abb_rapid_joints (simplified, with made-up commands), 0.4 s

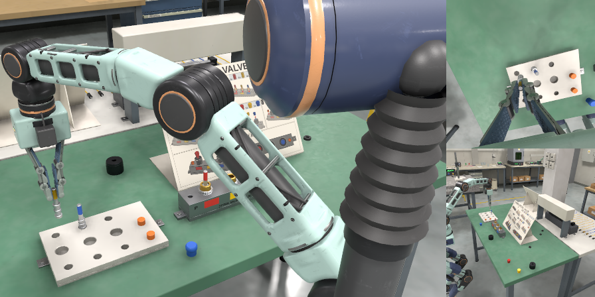R joints -29 43 -1 54 1 83 29, 577 300 139, 1 1 -100, -1 -100 -1, 9. Torso joints 259. Base. Camera -265 410 695, 73 -46 -50, -52 -85 2
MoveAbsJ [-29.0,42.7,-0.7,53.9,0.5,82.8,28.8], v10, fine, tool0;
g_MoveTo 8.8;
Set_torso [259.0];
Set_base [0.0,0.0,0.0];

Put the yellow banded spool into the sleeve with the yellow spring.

MoveAbsJ [-22.5,32.7,-1.3,64.6,0.8,82.3,21.7], v300, fine, tool0;
g_MoveTo 0.0;
Set_base [0.2,-0.1,0.0];
